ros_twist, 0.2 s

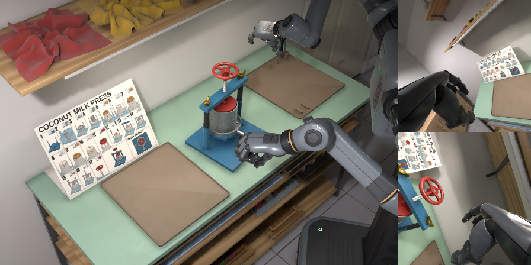R 515 -194 1211, -2 -51 -86, 94 -30 16, 47, tips 17 3 123, 27 89 125, 6 44 75, -13 40 67. L 489 399 1232, 34 0 -94, -94 0 -34, 24, tips 17 -18 124, 26 -74 125, 6 -44 75, -13 -40 66. Base. Camera 430 1316 2236, 15 -70 -70, -98 -21 0

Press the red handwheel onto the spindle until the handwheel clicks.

finished: true
